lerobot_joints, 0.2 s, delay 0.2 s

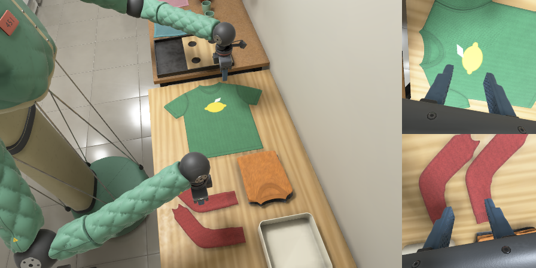R joints 1 36 -6 112 38 -105 15, 598 -435 173, 0 0 -100, -4 100 0, 46. L joints 45 26 -57 90 50 -97 48, 791 95 203, 0 0 -100, -3 -100 0, 46. Torso joints 931. Base. Camera 607 -790 1073, 3 56 -83, 99 -15 -6
{"right_j1.pos": 1.3, "right_j2.pos": 36.4, "right_j3.pos": -5.7, "right_j4.pos": 111.6, "right_j5.pos": 37.6, "right_j6.pos": -105.1, "right_j7.pos": 15.1, "right_grip.pos": 42, "left_j1.pos": 44.9, "left_j2.pos": 26.4, "left_j3.pos": -57.1, "left_j4.pos": 90.1, "left_j5.pos": 50.0, "left_j6.pos": -96.9, "left_j7.pos": 47.6, "left_grip.pos": 42, "t1.pos": 930.5, "forward.pos": 0.0, "left.pos": 0.0, "turn_left.pos": 0.0}

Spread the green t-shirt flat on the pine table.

{"right_j1.pos": 1.3, "right_j2.pos": 36.3, "right_j3.pos": -5.7, "right_j4.pos": 111.7, "right_j5.pos": 37.6, "right_j6.pos": -105.1, "right_j7.pos": 15.2, "right_grip.pos": 42, "left_j1.pos": 45.0, "left_j2.pos": 25.8, "left_j3.pos": -57.3, "left_j4.pos": 89.8, "left_j5.pos": 49.8, "left_j6.pos": -96.9, "left_j7.pos": 47.9, "left_grip.pos": 42, "t1.pos": 930.5, "forward.pos": 0.0, "left.pos": 8.2, "turn_left.pos": 0.0}
